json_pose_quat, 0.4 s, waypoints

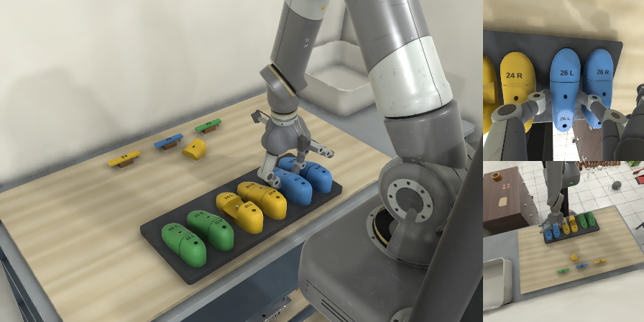R 450 -120 68, -1 -14 -99, 1 -99 14, 43, tips 0 -33 175, 30 126 155, 0 33 177, -30 126 155. Base. Camera -168 576 781, 60 -54 -59, -64 -76 3
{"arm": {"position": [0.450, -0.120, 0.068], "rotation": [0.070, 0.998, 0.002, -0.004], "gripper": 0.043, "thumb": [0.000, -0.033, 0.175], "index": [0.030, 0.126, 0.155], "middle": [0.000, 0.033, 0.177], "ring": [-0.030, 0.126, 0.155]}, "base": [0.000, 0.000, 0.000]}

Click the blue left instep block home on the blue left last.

{"arm": {"position": [0.450, -0.120, 0.053], "rotation": [0.069, 0.998, 0.003, -0.005], "gripper": 0.028, "thumb": [0.000, 0.002, 0.161], "index": [0.030, 0.126, 0.156], "middle": [0.000, -0.022, 0.150], "ring": [-0.030, 0.126, 0.156]}, "base": [0.000, 0.000, 0.001]}
